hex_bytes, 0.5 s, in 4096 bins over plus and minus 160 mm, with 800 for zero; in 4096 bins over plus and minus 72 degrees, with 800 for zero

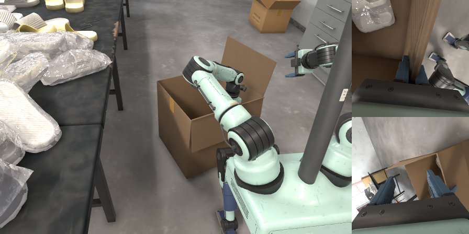R 529 502 936, -11 62 78, 9 78 -61, 75. L 310 796 925, 5 99 -10, 45 -11 -89, 14. Camera 1232, 3 66 75, 100 -4 0

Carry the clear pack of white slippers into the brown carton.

80080080080080080033095C5DA81B800800800FFF
